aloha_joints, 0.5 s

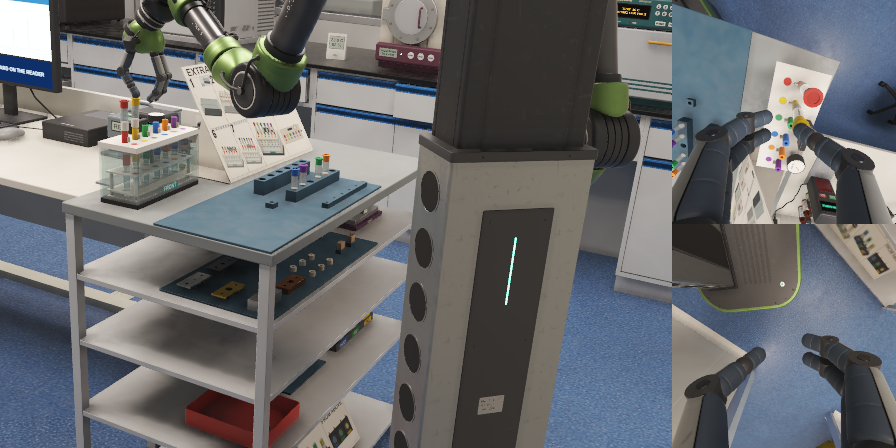R joints 1 -26 85 -1 -98 -1, 151 -223 713, 0 0 -100, 100 0 0, 39, tips 0 -29 145, 12 28 147, -12 28 147. L joints 24 24 99 -20 -87 -153, 573 480 1102, 1 1 -100, 55 83 1, 23, tips 0 19 144, 12 -21 147, -12 -21 147. Torso joints 758. Base. Camera -1176 649 1435, 89 -32 -33, -31 -95 7
[0.414, 0.411, 1.727, -0.358, -1.517, -2.667, 0.18, 0.000, 0.019, 0.144, 0.012, -0.021, 0.147, -0.012, -0.021, 0.147, 0.013, -0.455, 1.476, -0.011, -1.719, -0.011, 0.31, 0.000, -0.029, 0.145, 0.012, 0.028, 0.147, -0.012, 0.028, 0.147, 0.758, 0.000, 0.000, 0.000]

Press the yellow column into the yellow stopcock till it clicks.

[0.416, 0.407, 1.703, -0.354, -1.502, -2.661, 0.23, 0.000, 0.025, 0.147, 0.012, -0.021, 0.147, -0.012, -0.022, 0.147, 0.009, -0.454, 1.478, -0.009, -1.723, -0.007, 0.31, 0.000, -0.029, 0.146, 0.012, 0.028, 0.147, -0.012, 0.028, 0.147, 0.758, 0.000, 0.000, 0.000]
